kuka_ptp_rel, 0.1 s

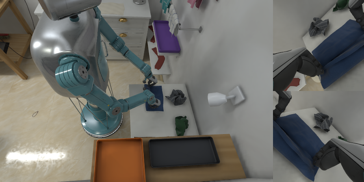R joints 27 7 -39 59 5 -52 37, 479 -127 26, -19 0 -98, 98 0 -19, 0, tips 14 37 124, 22 47 125, 4 47 124. L joints 33 2 -50 51 5 -51 46, 485 73 26, -18 0 -98, -98 1 18, 0, tips 13 -37 125, 17 -51 125, 5 -52 126. Torso joints 406. Base. Camera 239 -595 1079, 10 50 -86, 99 -7 8

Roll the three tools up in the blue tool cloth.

R: GRIP(0.1)
